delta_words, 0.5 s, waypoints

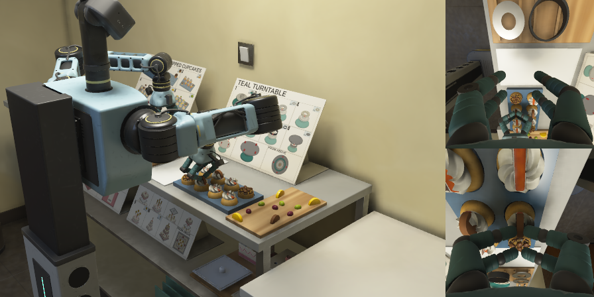R -90 729 1556, -19 96 20, -73 0 -68, 6, tips 19 -10 109, 19 12 109, -19 10 108, -19 -10 108. L -210 609 1715, 0 100 0, 76 0 65, 43, tips 19 30 131, 19 -30 131, -19 -30 131, -19 29 131. Base. Camera 774, -1 37 93, 100 1 0

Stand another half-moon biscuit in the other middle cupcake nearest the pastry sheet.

R right 0 open 8t500495500i500505500m500505500r500495500 L right 0 tipaway 0 close 1t500500500m500500500r500500500 B500500500
